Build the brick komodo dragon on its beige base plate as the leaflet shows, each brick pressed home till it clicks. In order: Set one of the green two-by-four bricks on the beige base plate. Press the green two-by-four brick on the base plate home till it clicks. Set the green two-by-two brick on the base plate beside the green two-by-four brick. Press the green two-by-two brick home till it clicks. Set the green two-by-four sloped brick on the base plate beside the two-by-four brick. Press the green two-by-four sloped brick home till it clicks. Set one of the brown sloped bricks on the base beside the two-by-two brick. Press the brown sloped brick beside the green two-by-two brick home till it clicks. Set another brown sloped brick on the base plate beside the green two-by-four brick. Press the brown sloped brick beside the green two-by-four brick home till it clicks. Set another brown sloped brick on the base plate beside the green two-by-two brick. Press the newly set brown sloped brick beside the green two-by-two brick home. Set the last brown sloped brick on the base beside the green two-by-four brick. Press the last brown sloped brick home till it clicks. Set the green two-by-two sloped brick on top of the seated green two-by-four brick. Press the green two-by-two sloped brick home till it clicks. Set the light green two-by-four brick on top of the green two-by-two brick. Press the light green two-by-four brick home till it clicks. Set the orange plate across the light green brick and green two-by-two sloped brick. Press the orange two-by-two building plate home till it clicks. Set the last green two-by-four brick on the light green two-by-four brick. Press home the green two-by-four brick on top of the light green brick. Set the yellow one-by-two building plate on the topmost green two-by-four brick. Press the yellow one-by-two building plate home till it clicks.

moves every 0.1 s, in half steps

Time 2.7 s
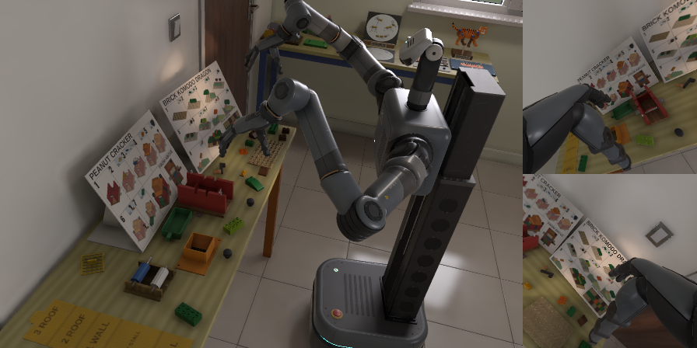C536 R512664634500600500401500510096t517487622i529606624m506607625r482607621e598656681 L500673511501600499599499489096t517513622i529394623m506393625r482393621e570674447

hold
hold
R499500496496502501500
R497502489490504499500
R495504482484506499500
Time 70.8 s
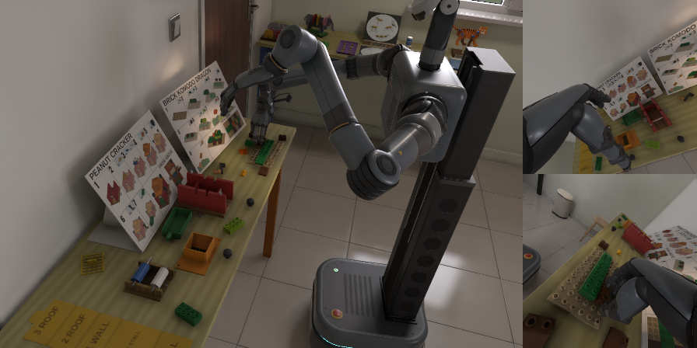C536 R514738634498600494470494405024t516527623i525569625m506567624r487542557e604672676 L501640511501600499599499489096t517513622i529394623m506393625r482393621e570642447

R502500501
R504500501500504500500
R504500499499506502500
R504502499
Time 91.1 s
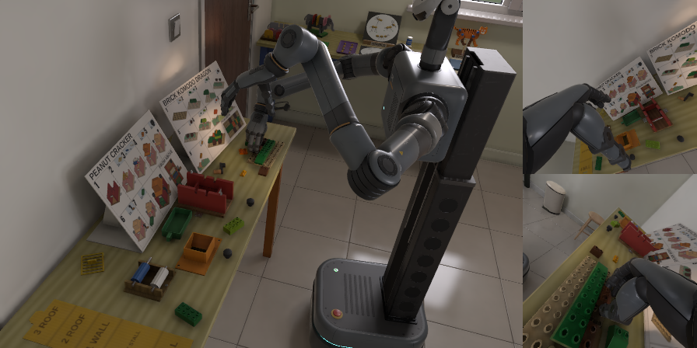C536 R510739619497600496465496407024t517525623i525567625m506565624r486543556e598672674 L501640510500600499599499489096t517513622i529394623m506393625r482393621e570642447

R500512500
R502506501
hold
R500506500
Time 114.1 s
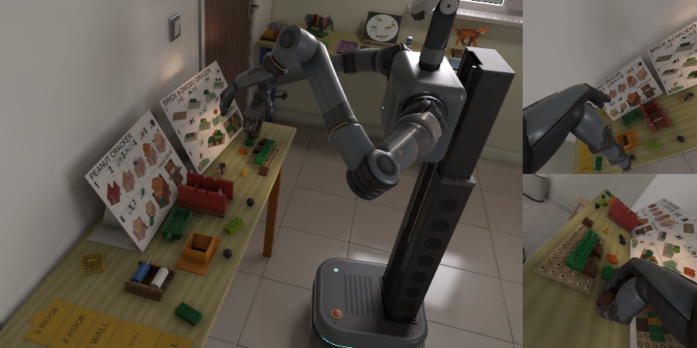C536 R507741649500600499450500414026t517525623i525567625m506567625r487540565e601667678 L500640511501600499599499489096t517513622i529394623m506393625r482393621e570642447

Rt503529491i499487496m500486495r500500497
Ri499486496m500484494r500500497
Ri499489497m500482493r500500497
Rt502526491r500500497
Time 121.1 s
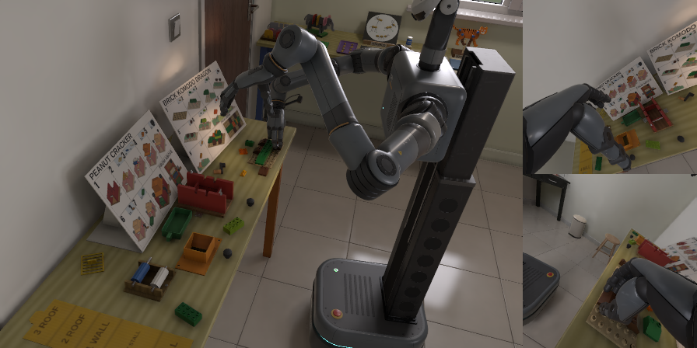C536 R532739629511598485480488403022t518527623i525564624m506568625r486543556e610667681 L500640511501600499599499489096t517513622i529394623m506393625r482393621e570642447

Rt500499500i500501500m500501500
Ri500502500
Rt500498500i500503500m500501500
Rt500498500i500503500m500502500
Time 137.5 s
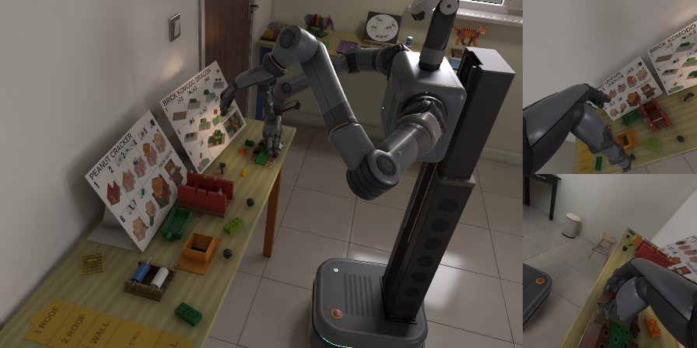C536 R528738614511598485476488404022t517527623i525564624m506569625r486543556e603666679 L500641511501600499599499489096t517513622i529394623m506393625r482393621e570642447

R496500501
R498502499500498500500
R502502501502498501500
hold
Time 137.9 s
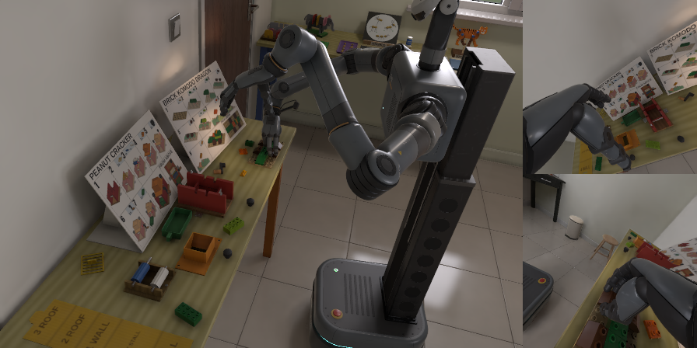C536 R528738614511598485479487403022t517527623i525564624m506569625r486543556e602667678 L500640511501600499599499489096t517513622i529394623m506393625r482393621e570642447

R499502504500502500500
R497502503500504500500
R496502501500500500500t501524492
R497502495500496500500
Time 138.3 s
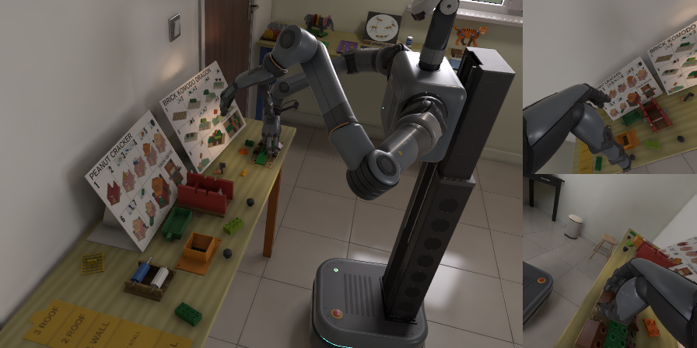C536 R528738614511598485479488403022t517527623i525564624m506569625r486543556e602667678 L501640511501600499599499489096t517513622i529394623m506393625r482393621e570642447

R500502494500500500500
R503502497500504500500
R504502501
R503502503500498500500
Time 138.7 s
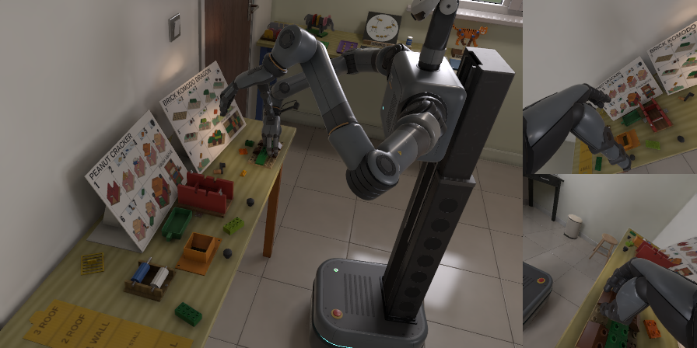C536 R528738613511598485478488403022t516527623i525564624m506569625r486543556e602667678 L500641511501600499599499489096t517513622i529394623m506393625r482393621e570642447

hold
R499502502
R498506501
R498510499
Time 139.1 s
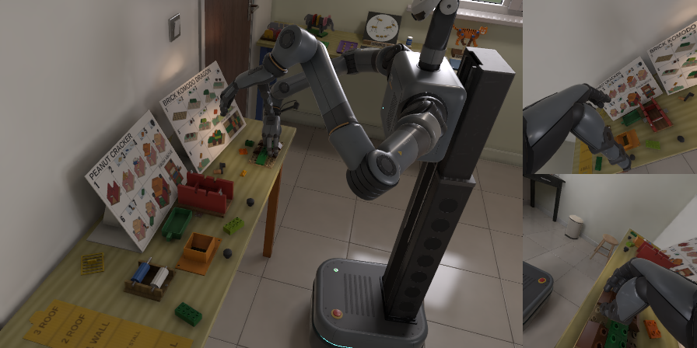C536 R528738614511598485479487403022t517527623i525564624m506569625r486543556e602667678 L500640511501600499599499489096t517513622i529394623m506393625r482393621e570642447

R500516500
R499520502
R499520502
Rt503525491i499488496m500485494
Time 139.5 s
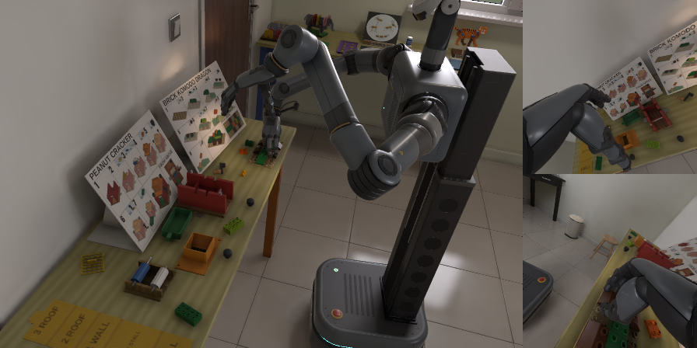C536 R528739614511598485479488403022t517528623i525564624m506569625r486543556e601668678 L501640510500600499599499489096t517513622i529394623m506393625r482393621e570642447

R499512502
R499506502
hold
R500504500
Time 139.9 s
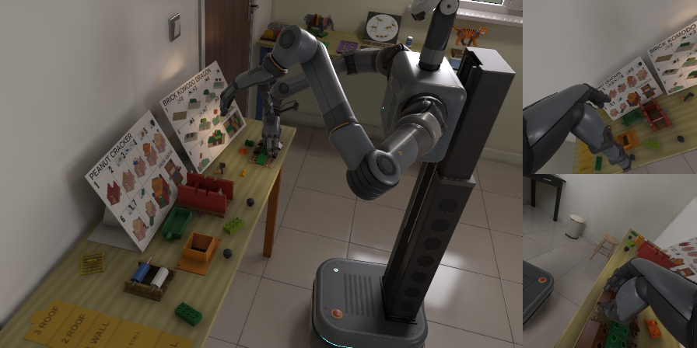C536 R528739614511598485479488403022t518528623i525565624m506569625r486543556e601668678 L500641511501600499599499489096t517513622i529394623m506393625r482393621e570642447

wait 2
R500502500
R500500500t501518494i499491497m500488496
Rt500506499i500497499m500496499
Rt500499500i500501500m500501500
Rt500499500i500502500
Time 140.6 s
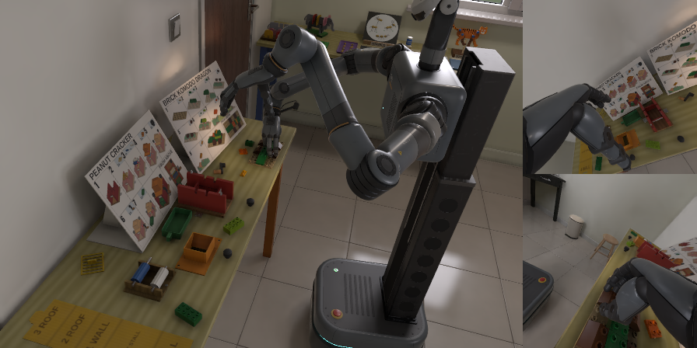C536 R528739614511598485479488403025t517526623i525565624m506571625r486543556e602667678 L500640511501600499599499489096t517513622i529394623m506393625r482393621e570642447

Rt500499500i500503500m500501500
Rt500498500i500503500m500502500
Rt500494500i501507500m500505499r500499502
Rt499493500i501508500m500504499r500499505
Rt499493501i500505501m500501500r500499505
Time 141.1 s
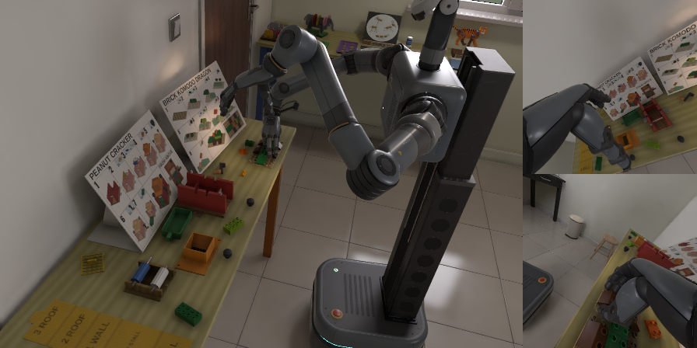C536 R528739614511598485479488403035t517522623i526572624m506575624r487542559e602668678 L500640511501600499599499489096t517513622i529394623m506393625r482393621e570642447

Rm500499500r500499505
R500498500t500500501r500499505
R501484498m500499500r500499504e498484506
R501470496502502501500t500504500i500496500m500497500r500499503e502478509
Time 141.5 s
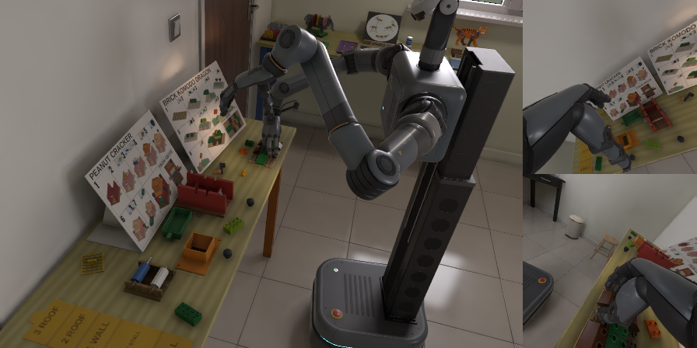C536 R528738614511598485479488403039t517519624i526574625m506574625r487541565e601666678 L500641511501600499599499489096t517513622i529394623m506393625r482393621e570642447

R501468496509504505500t500508500i499491500m500492500e509476513
R506476495514506510500t500506500i499494500m500494500e512474514
R504484493519510514500t501508499i500496499m500497499r500500499
R504490495519510514500t500501500i500497500m500498500r500500501
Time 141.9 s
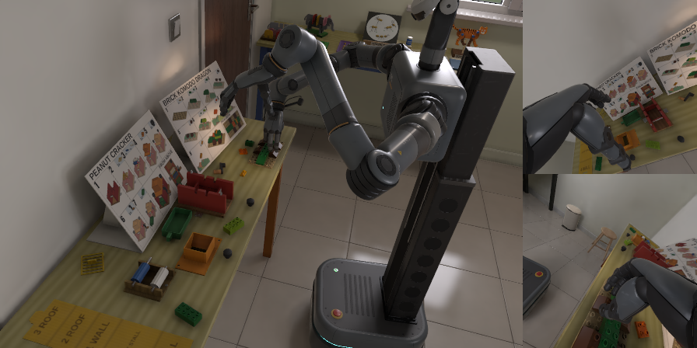C536 R528732613505600494474496403024t517527624i525566625m506568624r487540566e604661681 L500640511501600499599499489096t517513622i529394623m506393625r482393621e570641447

R503494497512506510500t500503500i500496500m500495500
Rt499503500m500496500r500500501
Rt500502500m500499500
Rt501510497i500494498m500496498r500500497
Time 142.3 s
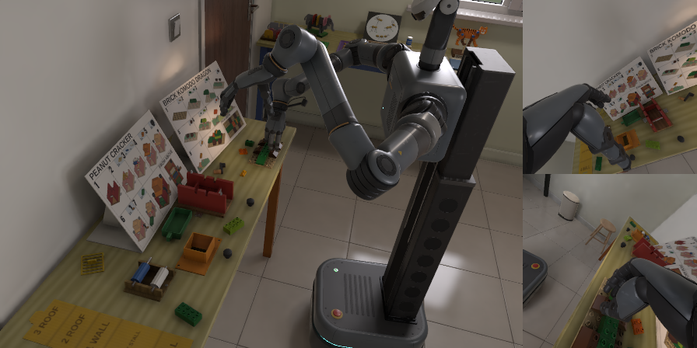C536 R528732613500600500472500404017t517530624i525563625m506564624r487540567e605659682 L500641511501600499599499489096t517513622i529394623m506393625r482393621e570642447

Rt500501500i500498500m500498500r500500499
Rt500502501i500496501m500496501
Ri500498501r500500501
Rt500503500i499494500m500495500r500500501
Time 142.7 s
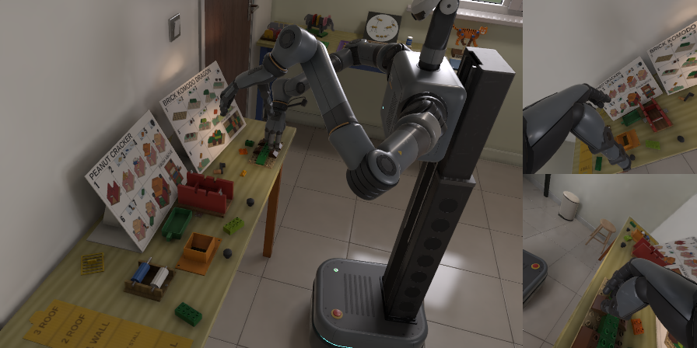C536 R528732613500600499472499404010t517533624i525558625m506560625r487540566e605659682 L500640511501600499599499489096t517513622i529394623m506393625r482393621e570642447

Rt500505500i499493500m500494500
Rt500505500m500495500
Rt500505500m500495500
R500502500t500505500i500498499m500496500
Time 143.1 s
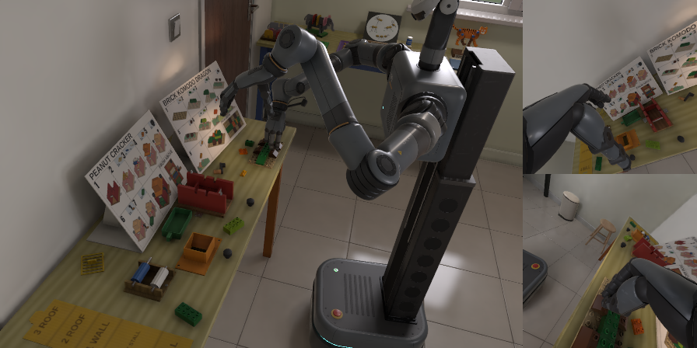C536 R528732613500600499472499404000t517538624i524552625m506554625r487540567e605659682 L500641511501600499599499489096t517513622i529394623m506393625r482393621e570642447

R500508500t500507498i500495498m500496498r500500499
R500516500t502517494i499491496m500492496r500500497
R500524500t502516493m500493496
R500530500t501509497i500494498m500497499r500500497
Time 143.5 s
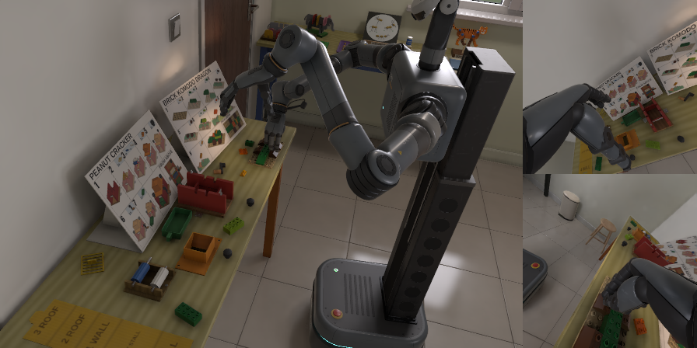C536 R528735613500600499472499404000t516542623i524551625m506549623r487540564e605661681 L500641511501600499599499489096t517513622i529394623m506393625r482393621e570642447

R500528500t501502499i500498499m500501500r500500497
R502530501t501506498i500496498m500501501r500500497
R501530502t502516494i499491496m500497499r500500497
R501528502501500496500t504524489i499486494m500493497
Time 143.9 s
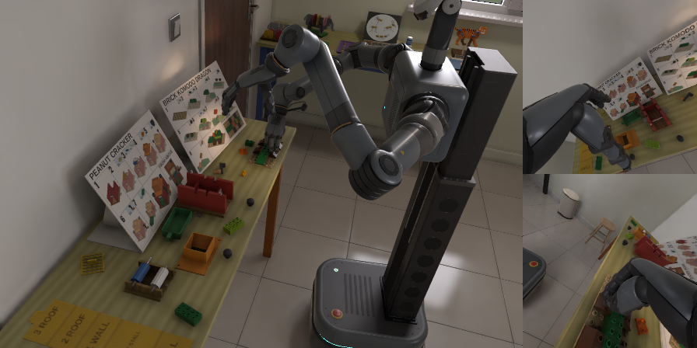C536 R528736612498600500472499404000t517542623i524551624m506547621r487540561e605662681 L502640511500600499599500489096t517513622i529394623m506393625r482393621e570641447

R501512502r500501498
R501496502i499484494r500501498
R501488502m500494497r500501498
R503484505i499485494m500493496r500501498
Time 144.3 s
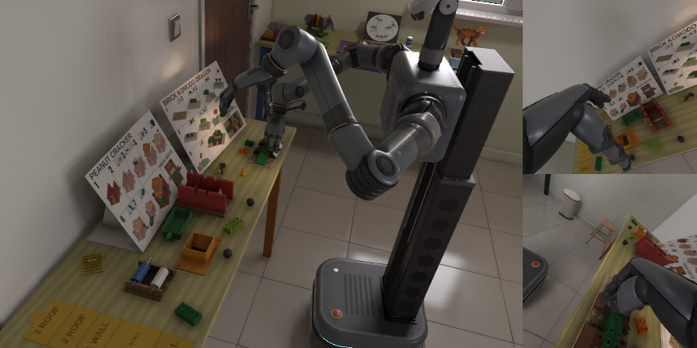C536 R528735613500600500472500404000t516543623i524550625m506547622r487541558e605661681 L500641511501600499599499489096t517513622i529394623m506393625r482393621e570642447

R505488510i499488494
R504500514t503520492i499490495m500494497r500501499
R502514509t504523490i499488494m500493496
R499526504
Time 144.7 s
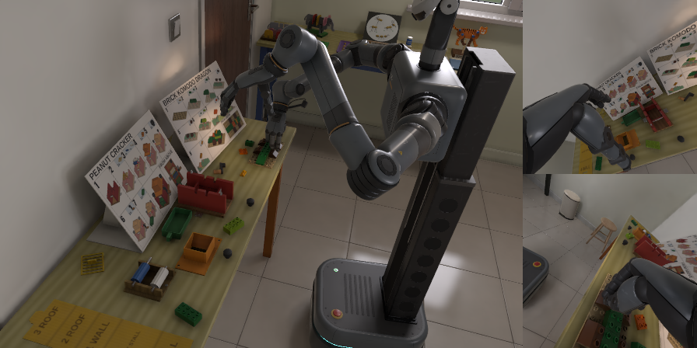C536 R529735615500600500472500404000t516543623i524551625m506547623r486543557e606660682 L501640511501600499599499489096t517513622i529394623m506393625r482393621e570642447

R500528500t503518492i499489495m500494497r500501499
R503530503t502511495i499493497m500500501r500501498
R503530505t500503498i500497499m500504503r500501498
R502526507t501511495i499493497m500501501r500499500
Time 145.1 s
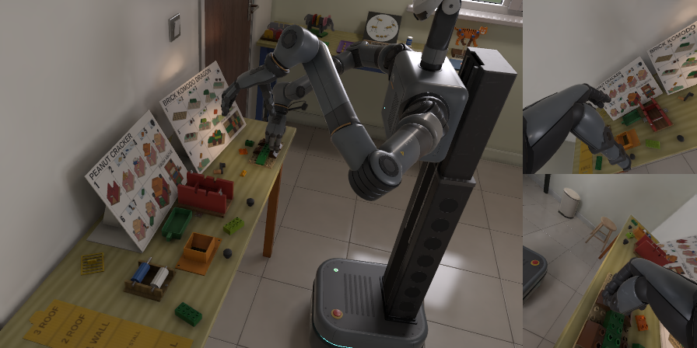C536 R529736614498600500472500404000t517543622i524552625m506545620r486544555e606661681 L501640510500600499599500489096t517513622i529394623m506393625r482393621e570641447

R502512507t503520491i499488495m500497500r500499502
R503494505t503522490i499487494m500495499
R503482505i499487494r500500501
R501476502t503521491
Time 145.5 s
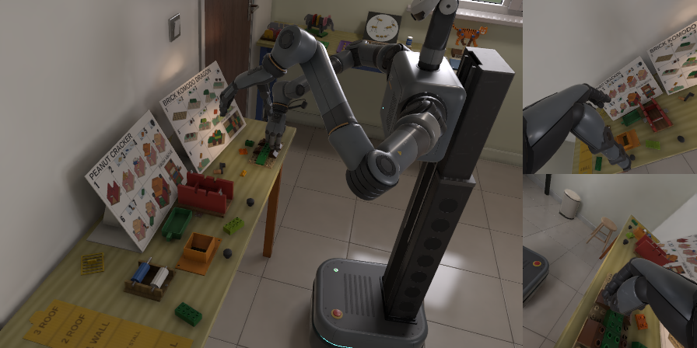C536 R529734615500600500472500404000t517544622i524552625m506547622r486543557e606660682 L500641511501600499599499489096t517513622i529394623m506393625r482393621e570642447

R501468498t502511495i500494497m500500499r500499502
R501466498t501493500i501508500m500513502r500498506
R500478500t500480502i502518501m500520503r500499507
R500494500t499480502i501513500m500516502r500499506
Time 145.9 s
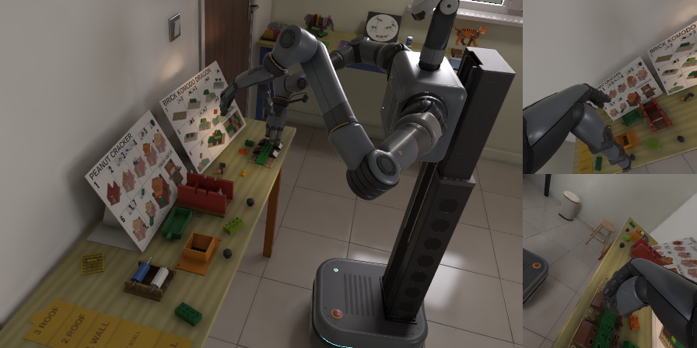C536 R529728615500600500472500404005t517537622i525560625m506559624r487541562e607657683 L500640511501600499599499489096t517513622i529394623m506393625r482393621e570642447

Ri501510500m500512501r500499505
hold
Rm500503500
R500498500i500500499
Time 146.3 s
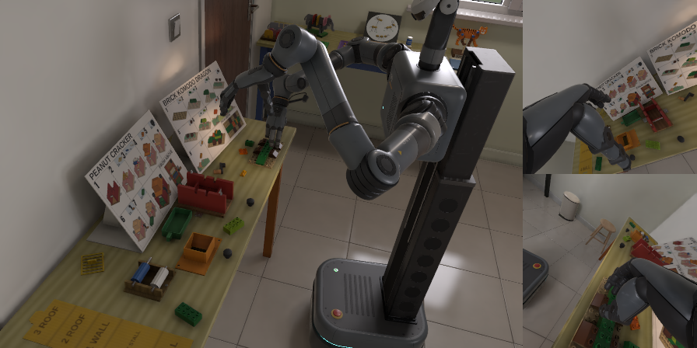C536 R529728615500600500472500404029t516524623i526570625m506570625r487540567e607657683 L500640511501600499599499489096t517513622i529394623m506393625r482393621e570642447

R498488499500502500500t501495500i500505500m500505500e499486504
R498476501500506500500t501493500i501507500m500506500
R492474506500518500500m500505500
R486478511500528500500t500497500
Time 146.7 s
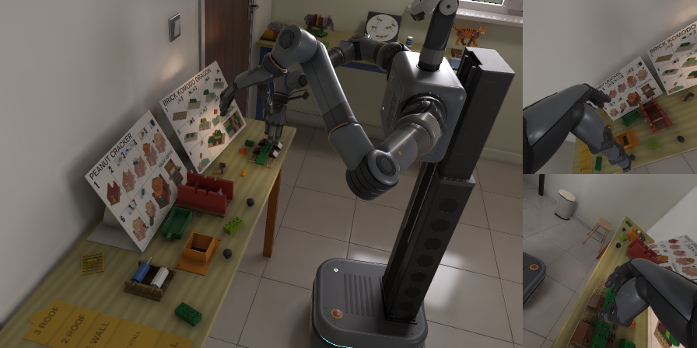C536 R528724615500600500466500406041t517518623i526576625m506575624r487540567e607654684 L500641511501600499599499489096t517513622i529394623m506393625r482393621e570642447

R481486513500534500500
R477492514498536499500
R477496514498536499500
R478498517499536502500
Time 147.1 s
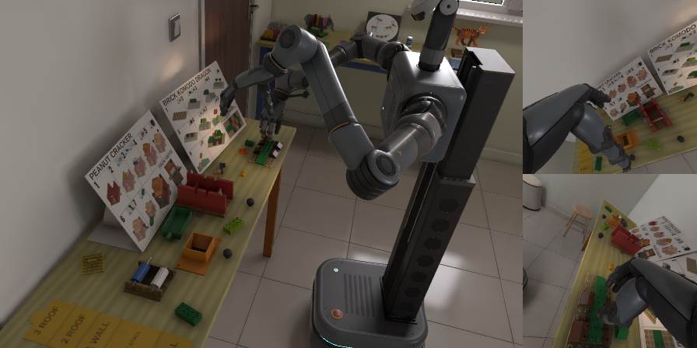C536 R524722618501600499442500418042t517517623i526577625m506576624r487540567e609652685 L500640511501600499599499489096t517513622i529394623m506393625r482393621e570642447

R478500517501536502500
R476500516500534500500
R476502516500536500500
R476502516500536500500
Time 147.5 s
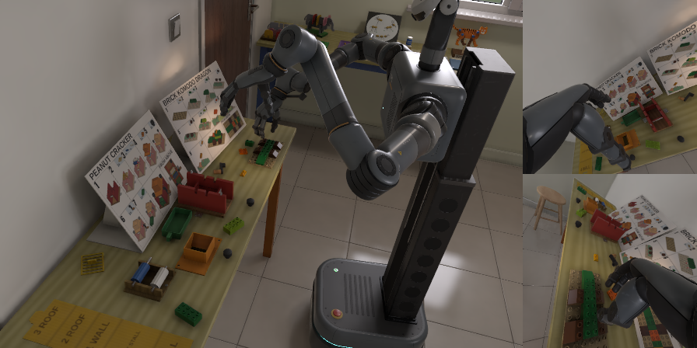C536 R519722622501600499423500437042t517517623i526577625m506576624r487540567e610654685 L500640511501600499599499489096t517513622i529394623m506393625r482393621e570642447

R479502515500536500500
R479504515500536500500
R478506517500536500500
R476506516502534501500
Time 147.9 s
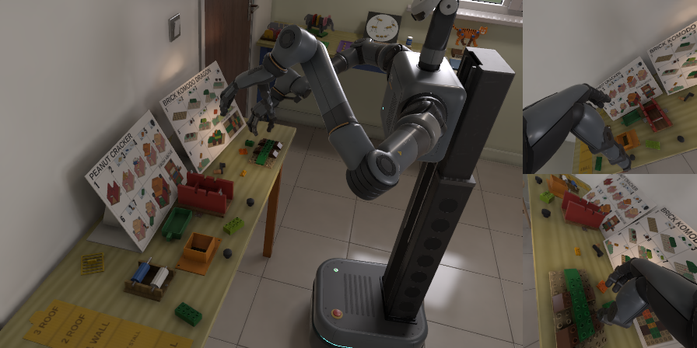C536 R514723626501600499408500460042t517517623i526577625m506576624r487540567e610659684 L500640511501600499599499489096t517513622i529394623m506393625r482393621e570642447

R476506516502534501500
R477506514499536502500
R479508515499536502500
R479510515500536500500
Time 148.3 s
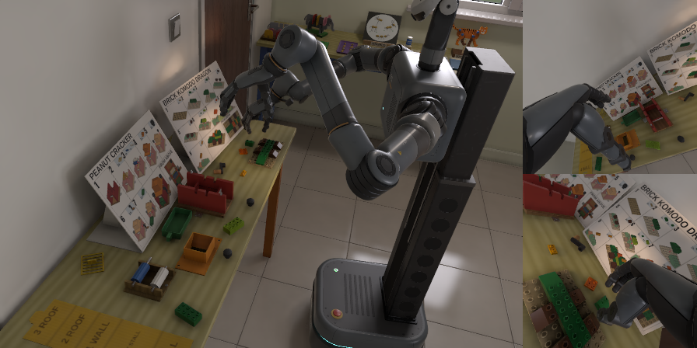C536 R509724629500600499401500486042t517517623i526577625m506576624r487540567e609666681 L500641511501600499599499489096t517513622i529394623m506393625r482393621e570642447

R479512515500536500500
R480512513500534500500
R482516511502534501500
R484520510502534501500e483524480
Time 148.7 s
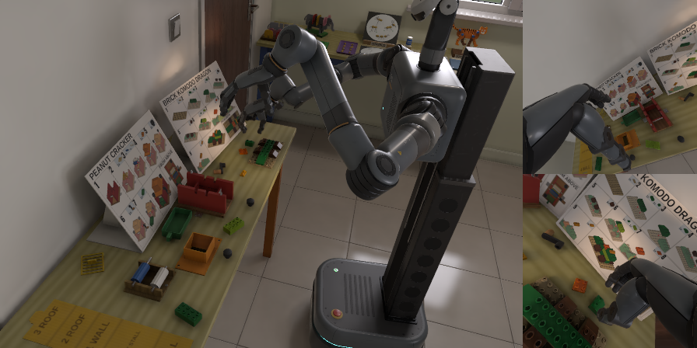C536 R504727632500600499401500513042t517517623i526577625m506576624r487540567e606673677 L500641511501600499599499489096t517513622i529394623m506393625r482393621e570642447

R492522506500528500500
R498520501500520500500
R500514500
hold
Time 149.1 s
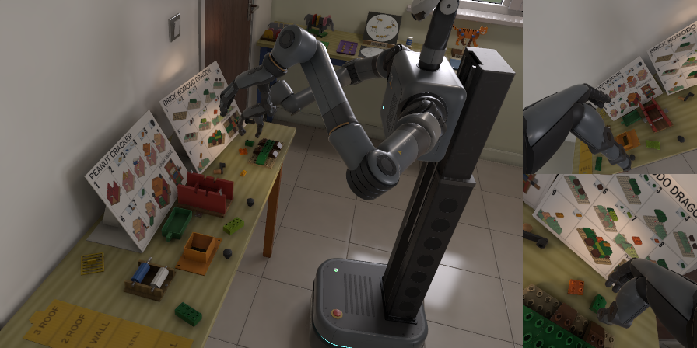C536 R503731633500600499404501528042t517517623i526577625m506576624r487540567e604676674 L500641511501600499599499489096t517513622i529394623m506393625r482393621e570642447

R500500500500500500500
hold
hold
R502508501
R501520502502502501500
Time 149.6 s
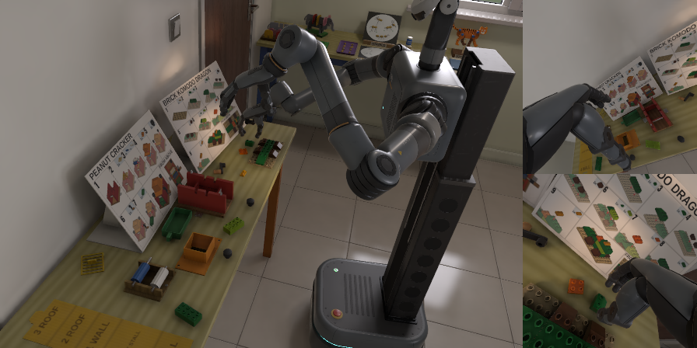C536 R503733633500600499404500528042t517517623i526577625m506576624r487540567e604677674 L500641511501600499599499489096t517513622i529394623m506393625r482393621e570642447

R501528502
R500532500
R500528500
R502522501
